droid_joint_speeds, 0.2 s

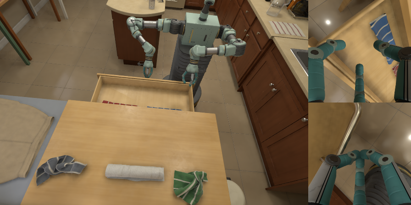R joints 96 94 -124 138 -157 63 43, 359 -412 762, 50 0 -87, -87 0 -50, 0, tips 0 -7 146, 7 4 147, -6 5 147. L joints 106 3 -102 100 -133 96 71, 519 -71 914, 47 0 -88, 88 0 47, 60, tips 0 38 146, 33 -19 147, -33 -19 147. Torso joints 258. Base. Camera 1403 -341 1848, -58 1 -82, -8 99 7

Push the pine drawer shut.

[0.01, -0.09, 0.01, -0.08, 0.04, -0.02, 0.03, 1.00, 0.000, 0.000, 0.000, 0.000, 0.000, 0.000, 0.000, 0.000, 0.000, 0.00, 0.00, 0.00, 0.00, 0.00, 0.00, 0.00, 0.58, 0.000, 0.000, 0.000, 0.000, 0.000, 0.000, 0.000, 0.000, 0.000, 0.000, 0.000, 0.000, 0.00]
